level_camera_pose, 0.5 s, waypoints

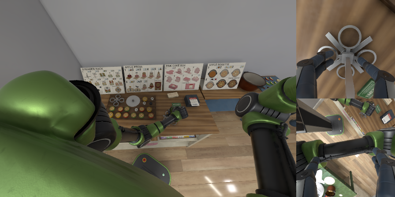R 300 206 17, 0 100 0, 54 0 84, 126, tips 0 -75 146, 12 74 147, -12 74 147. L 222 875 408, 1 100 0, -41 0 91, 58, tips 0 38 145, 12 -37 146, -12 -37 147. Base. Head 33 54. Camera 1706, 0 81 59, 100 0 0
R575551254500600500554500584126t500500500i500500500m500500500 L555719352501600500459500591058t500500500i500500500m500500500 B500500500 E500500

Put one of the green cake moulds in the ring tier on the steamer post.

L552713352501600499459501591059m500499500
